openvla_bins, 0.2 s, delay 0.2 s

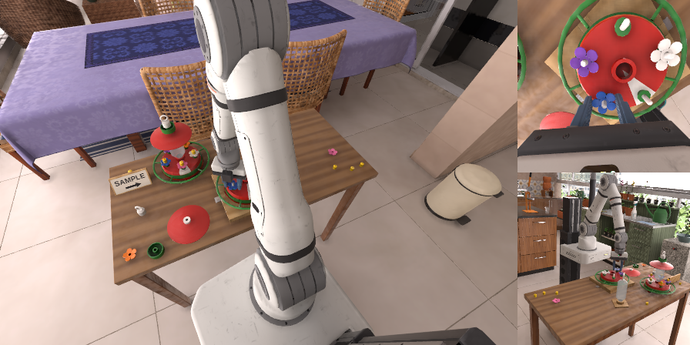R -92 44 798, 0 61 79, 98 16 -12, 39. Base. Head -31 52. Camera 740, 0 -62 -79

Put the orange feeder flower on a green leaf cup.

128 125 124 128 128 128 118 128 128 128 128 128
